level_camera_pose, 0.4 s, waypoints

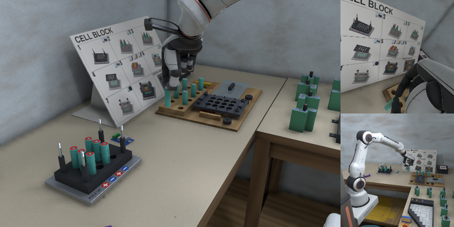R -5 352 894, -12 99 -1, -16 -1 99, 2, tips 25 50 155, 26 82 157, 9 64 89, -14 60 80, -31 59 73. Base. Camera 469, 0 44 90, 100 0 0
R499588473488599499484499599002t500500500i500500500m500500500r500500500l500500500 B500500500

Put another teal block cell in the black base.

R476583444489599498483500599000t501508497i501492496r499500500l501500500
